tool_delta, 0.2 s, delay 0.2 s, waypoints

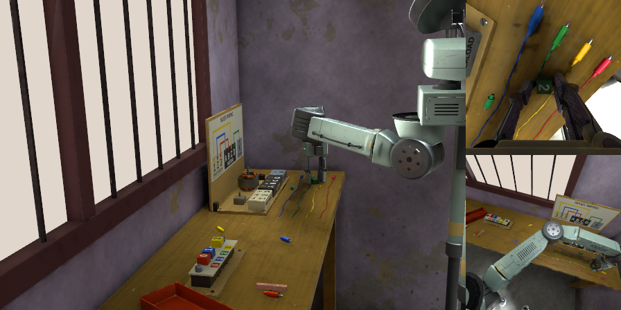R 293 534 1972, 0 100 0, 96 0 27, 40. Base. Camera 556, -1 21 98, 100 4 0

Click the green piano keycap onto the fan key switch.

R500501500499500500461 B500500500
